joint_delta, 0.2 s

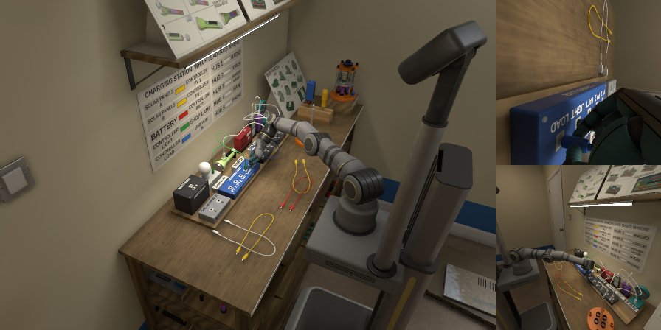R joints 40 82 13 27 35 90 -167, 577 -203 63, 59 22 -78, -37 93 -2, 1, tips 13 29 90, 15 48 93, 5 38 52. Torso joints 573. Base. Camera 0 940 1002, 36 -71 -60, -89 -45 0

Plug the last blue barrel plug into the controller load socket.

R498520499479497502499499t505523484i506476480m500500500 B500500500
